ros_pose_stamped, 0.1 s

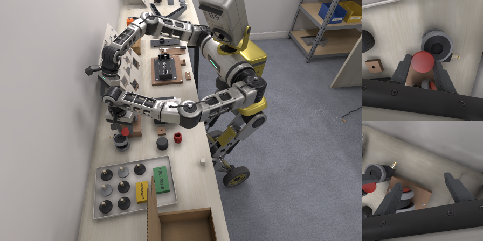R 611 -77 171, 36 11 -93, 31 -95 1, 80. L 579 83 99, -1 -1 -100, 82 -58 -1, 42. Base. Camera 575 766 893, -23 -61 -76, -92 38 -3
right_pose: {position: {x: 0.6112, y: -0.0768, z: 0.1711}, orientation: {x: -0.970, y: -0.154, z: -0.188, w: 0.027}}
right_gripper: {position: 0.0802}
left_pose: {position: {x: 0.5788, y: 0.0832, z: 0.0988}, orientation: {x: 0.887, y: 0.461, z: -0.008, w: 0.001}}
left_gripper: {position: 0.0425}
base: {forward: 0.0000, left: 0.0000, turn_left: 0.000}

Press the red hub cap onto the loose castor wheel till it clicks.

right_pose: {position: {x: 0.6115, y: -0.0813, z: 0.1731}, orientation: {x: -0.970, y: -0.154, z: -0.188, w: 0.026}}
left_pose: {position: {x: 0.6046, y: 0.0847, z: 0.0928}, orientation: {x: 0.887, y: 0.461, z: -0.002, w: 0.001}}
left_gripper: {position: 0.0325}
base: {forward: -0.0002, left: 0.0000, turn_left: 0.000}
